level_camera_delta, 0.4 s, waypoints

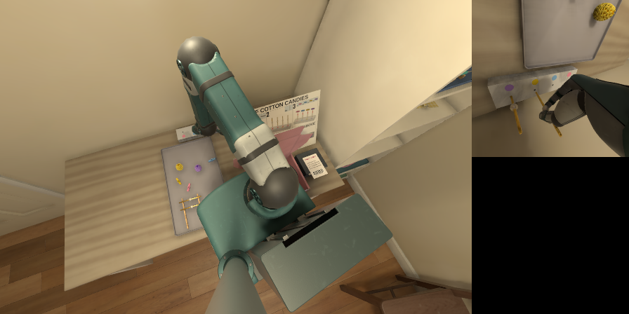R -176 841 588, 6 43 90, -72 64 -25, 3, tips 16 33 125, 16 58 126, 7 45 63. Base. Head -30 66. Camera 943, 0 91 41, 100 0 0

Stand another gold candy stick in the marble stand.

R498503501498499498497t501509498i501491497m500500500 B500500500
